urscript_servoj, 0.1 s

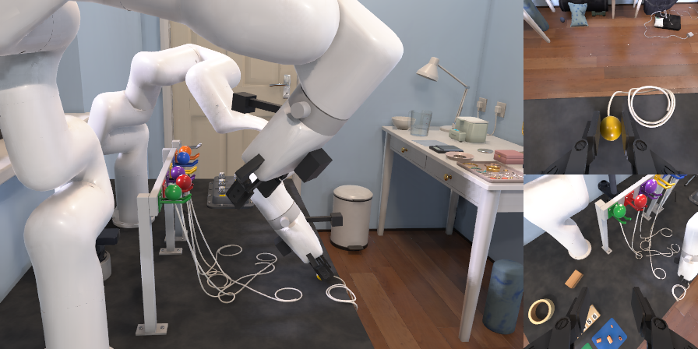R joints -7 -10 -14 111 14 113 -153, 343 -373 338, -44 44 -79, 71 70 0, 56. L joints 56 37 -17 109 -62 13 98, 544 -74 35, 59 -6 -81, -9 -100 0, 28. Camera 264 -987 547, 14 95 -29, 99 -14 2
servoj([-0.1190, -0.1687, -0.2436, 1.9314, 0.2450, 1.9759, -2.6716]) # right
rq_move(94) # right
servoj([0.9833, 0.6458, -0.3033, 1.9033, -1.0752, 0.2330, 1.7036]) # left
rq_move(174) # left

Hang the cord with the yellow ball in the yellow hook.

servoj([0.9830, 0.6421, -0.3018, 1.9059, -1.0741, 0.2340, 1.7021]) # left
rq_move(202) # left
